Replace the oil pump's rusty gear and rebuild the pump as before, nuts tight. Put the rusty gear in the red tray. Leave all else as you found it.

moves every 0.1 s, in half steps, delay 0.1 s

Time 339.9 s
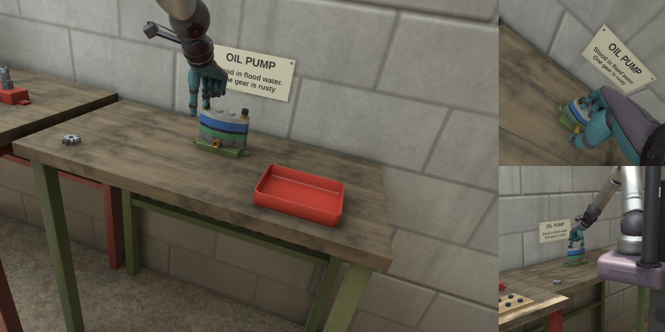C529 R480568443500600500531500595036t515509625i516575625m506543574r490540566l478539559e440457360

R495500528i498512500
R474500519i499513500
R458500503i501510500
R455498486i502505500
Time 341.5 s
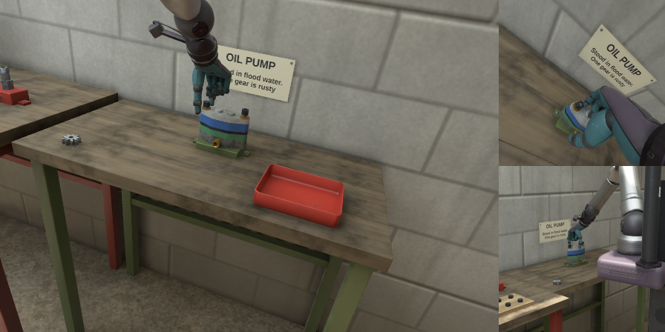C529 R480568446500600500532499595042t515509625i512587625m506543574r490540566l478539559e440458363

R464498472i503500500
R481498467i503495501
R506498469i503490501
R526498481i501489501
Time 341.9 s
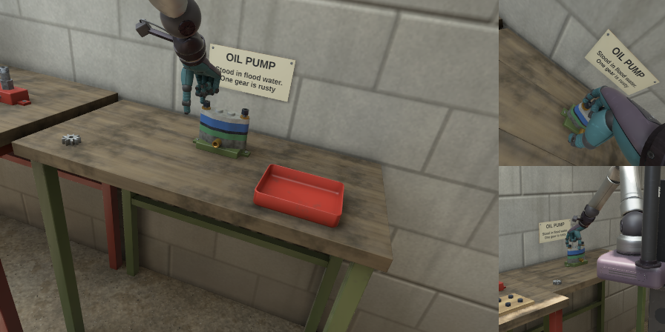C529 R475568444500600500531500595046t515508625i516595625m506543574r490540566l478539559e438455361

R539498496i499490500
R544498512i498493500
R540498523i496499500
R521500529
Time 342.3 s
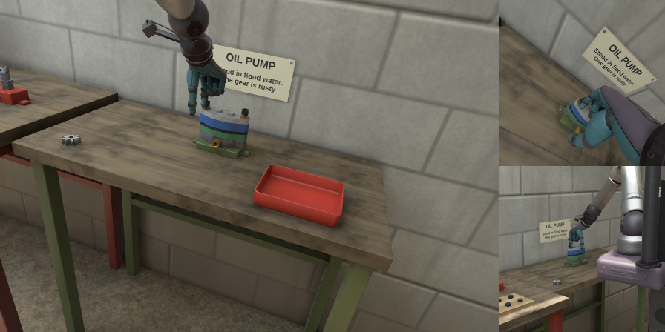C529 R479568443500600500530500595035t515508625i518574625m506543574r490540566l478539559e440457359

R498502529i497512501
R474502519i498515501
R459500505i499514500
R455498486i501508499
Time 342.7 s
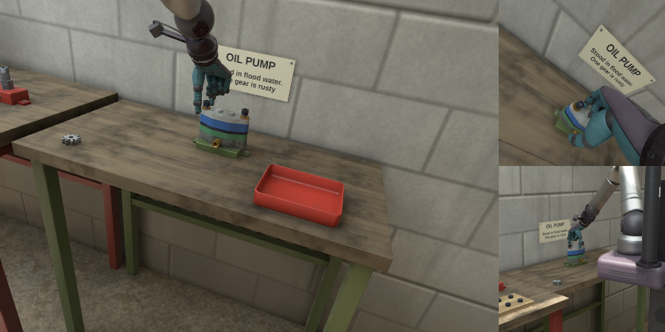C529 R480568446500600501532499595042t515509625i512587625m506543574r490540566l478539559e440458362

R464498472i503500500
R481498467i503494501
R506498469i503490501
R526498481i501488501
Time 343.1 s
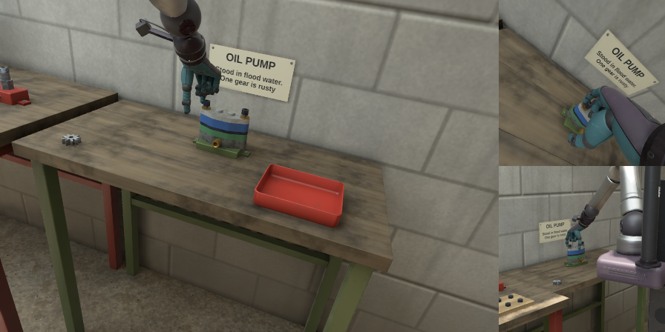C529 R475568444500600500531500595046t515508625i516595625m506543574r490540566l478539559e438455361

R539498496i499490500
R544498512i498494500
R539498524
R521500529i497507500
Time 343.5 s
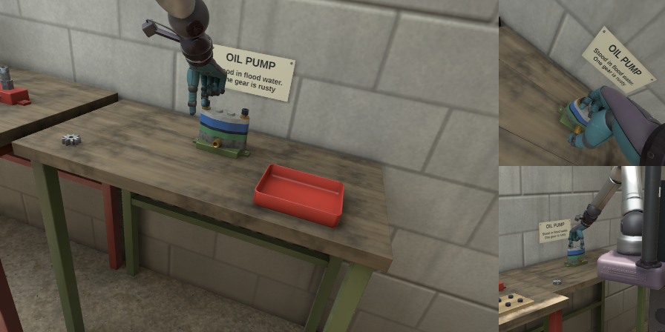C529 R479567443500600500530500595035t515508625i517574625m506543574r490540566l478539559e440456359

R498502529i497513501
R475502521i498515501
R459500505i499514500
R455500486i501507499
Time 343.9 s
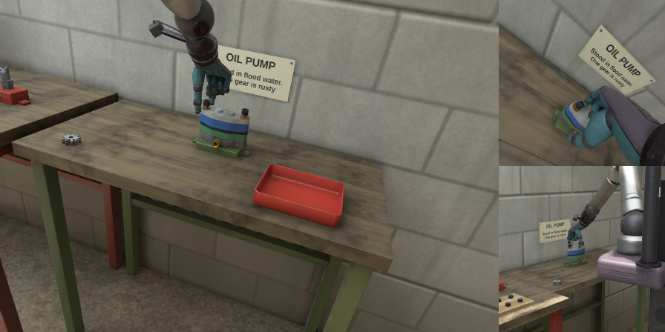C529 R480568446500600501532499595042t515509625i512587625m506543574r490540566l478539559e440458362

R464498472
R481498467i503495501
R506498469i502490501
R526498481i501491501
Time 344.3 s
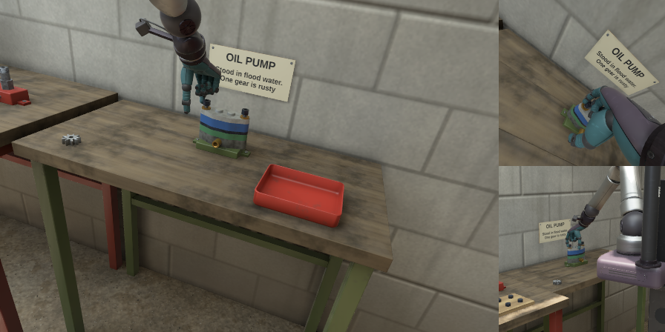C529 R475568443500600500531500595044t515508625i515592625m506543574r490540566l478539559e438455361

R540498498i500493500e509510509
R542498513i499498500e507514521
R536498528i498503500e506516531
R518500536i498508501e501514531
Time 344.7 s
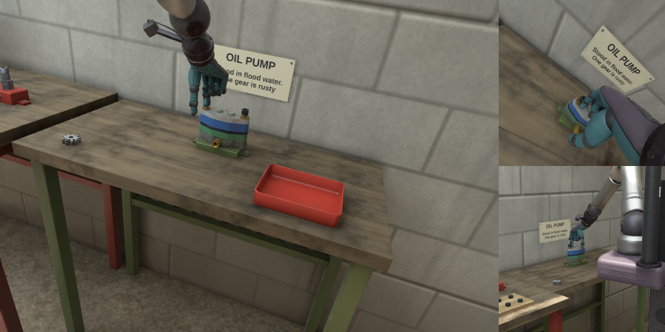C529 R480567442500600500531500595036t515508625i516576625m506543574r490540566l478539559e439456360

R494500535i499510501e493508532
R482498526i499506500e488502523
Re491500512
Ri501500500
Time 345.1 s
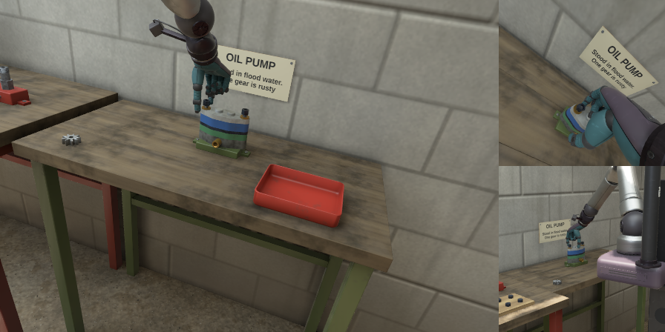C529 R480568448500600500531500595042t515509625i514587626m506543574r490540566l478539559e439458364

Ri501498500
hold
hold
R497498499
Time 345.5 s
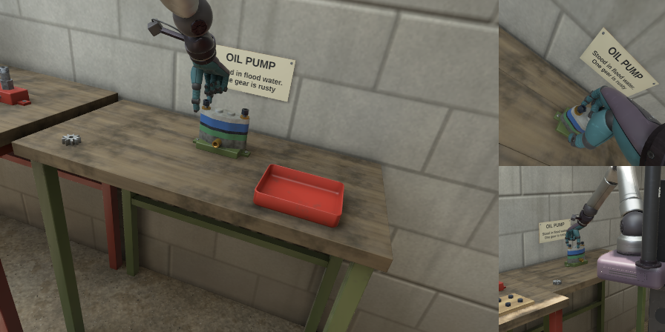C529 R480567448500600500531500595041t515508625i515586626m506543574r490540566l478539559e438458365

R496498497
R482500489
R468500479
R466500468
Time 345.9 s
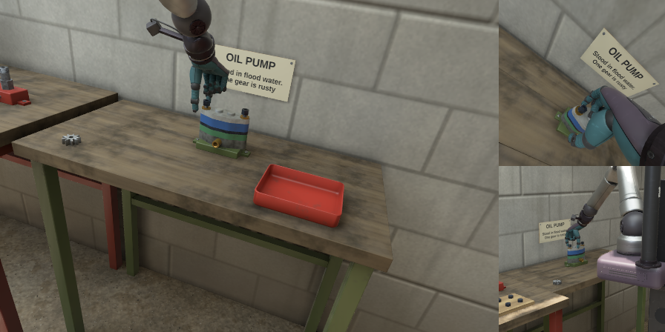C529 R479567448500600500531500595042t515508625i515587626m506543574r490540566l478539559e438457365

R477498463i500497500
R498498464i500495500
R517498472
R530500488
